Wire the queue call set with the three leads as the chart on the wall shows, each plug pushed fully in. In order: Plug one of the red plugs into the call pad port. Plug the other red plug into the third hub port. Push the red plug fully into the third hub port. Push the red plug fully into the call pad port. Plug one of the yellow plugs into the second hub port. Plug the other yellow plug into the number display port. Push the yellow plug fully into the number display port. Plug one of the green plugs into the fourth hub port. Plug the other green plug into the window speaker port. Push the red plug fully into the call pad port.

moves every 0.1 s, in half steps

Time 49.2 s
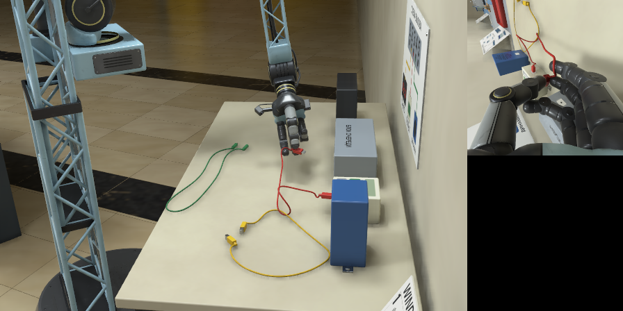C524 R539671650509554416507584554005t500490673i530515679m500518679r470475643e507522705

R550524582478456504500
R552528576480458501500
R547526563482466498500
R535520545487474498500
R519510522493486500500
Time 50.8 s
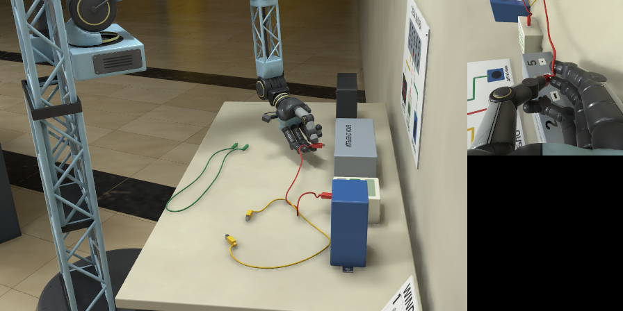C524 R553677670540538417489592537005t500490673i530515679m500518679r470475643e508537728

hold
hold
R504506505
R508514510
R513520516
R518524520
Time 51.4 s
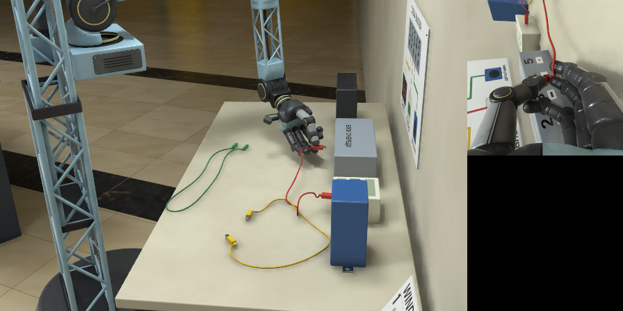C524 R555680672540538416489592537005t500490673i530515679m500518679r470475643e508540729

R520526521
R519526518
R519514511
R516504501
R514500497
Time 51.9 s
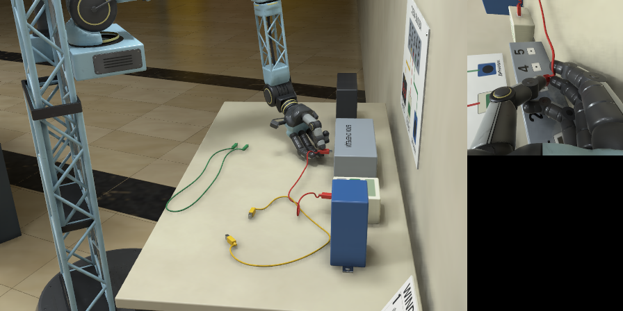C524 R560685675540538416489592537005t500490673i530515679m500518679r470475643e509546730

R508500498
R506500499
R506500499
hold
hold
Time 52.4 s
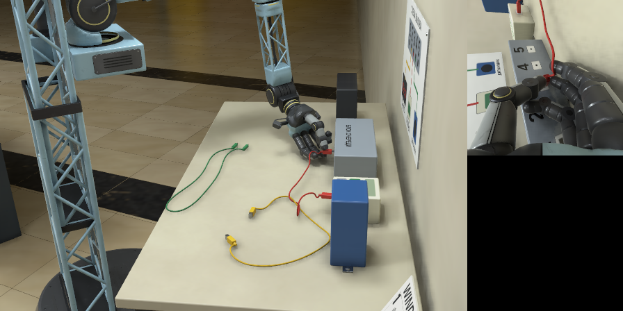C524 R561685675540538416489592537005t500490673i530515679m500519679r470475643e509546730

hold
hold
R504498498
R507498497501498503500e503496488
R508498496
R510498492500498500500
